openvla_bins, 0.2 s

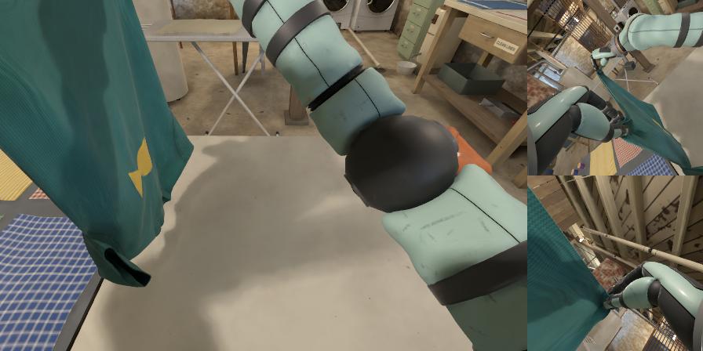R -207 -317 330, -66 0 76, -41 -84 -35, 0, tips 13 36 106, 18 42 105, 4 41 107. L -207 -117 124, 0 60 80, 0 80 -60, 0, tips 14 -32 105, 19 -43 106, 5 -39 105. Base. Head 0 29. Camera 451, 0 -72 -70

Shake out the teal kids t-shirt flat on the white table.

133 138 135 125 129 125 0 128 128 128 128 128 128 128 128 128 132 137 135 127 128 128 0 128 128 128 128 128 128 128 128 128 128 128 128 128 128
